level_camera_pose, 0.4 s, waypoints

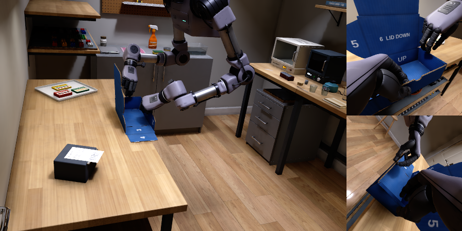R -177 572 1541, -25 97 -9, 35 0 -94, 21, tips 15 28 124, 22 64 125, 5 64 125, -12 41 61, -27 38 56. L -61 606 1427, -10 83 54, 99 2 17, 3, tips 16 -37 124, 21 -55 125, 5 -53 124, -12 -43 55, -28 -40 51. Base. Camera 1485, 4 40 92, 99 -11 0
R456643635475597491535500406021t500500500i500500500m500500500r500500500l500500500 L485652607490583554599502517003t500500500i500500500m500500500r500500500l500500500 B500500500

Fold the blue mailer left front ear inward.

R460643624471595489535500406035t500492501i501506500m500508501r500499505l500499503 L487642604489584553599505514017t500507500i501492500m500490501r500502507l500502506
